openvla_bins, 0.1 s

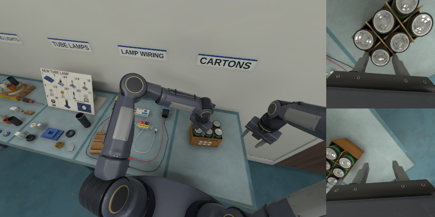R 419 152 620, 0 64 77, 63 59 -50, 58. L 206 122 747, 12 57 81, 63 59 -51, 58. Base. Camera 799, 0 -64 -76

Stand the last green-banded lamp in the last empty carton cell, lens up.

128 128 128 128 128 128 134 128 123 124 128 128 128 145 128 128 128
